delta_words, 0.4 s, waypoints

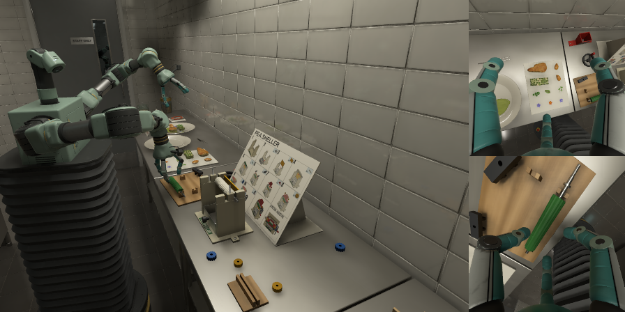R -286 533 1148, 11 99 6, -87 12 -48, 61, tips 0 -39 146, 34 19 147, -33 19 147. L -297 272 1576, 57 82 -2, 61 -44 -66, 142, tips 0 82 147, 71 -41 147, -71 -41 147. Base. Camera 618, -1 37 93, 100 2 0

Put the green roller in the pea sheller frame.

R right 6 down 50 away 1 tipaway 0 close 1t500500500i500500500m499501500 L right 0 tipaway 0 B500500500
